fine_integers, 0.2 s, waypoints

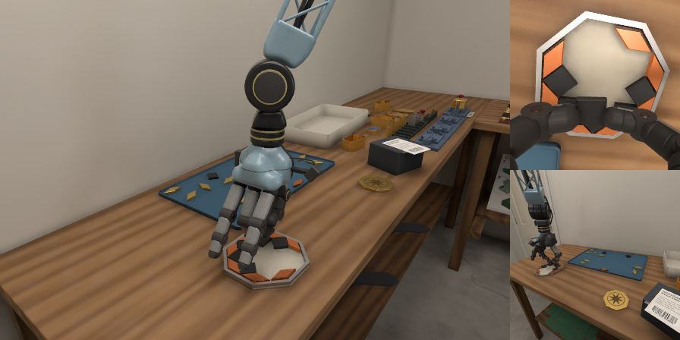R 677 156 58, 2 8 -100, 25 97 8, 22, tips 0 -27 158, 30 114 166, 0 18 160, -30 114 166. Camera 515 715 445, 28 -87 -41, -96 -30 -2
67712,15601,5827,3894,31034,1267,2161,0,-2695,15785,3034,11368,16592,0,1796,16016,-3034,11374,16595

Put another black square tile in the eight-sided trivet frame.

66015,19886,4510,5127,30909,1286,671,0,-2558,15684,3034,11428,16550,0,1422,15832,-3034,11366,16602
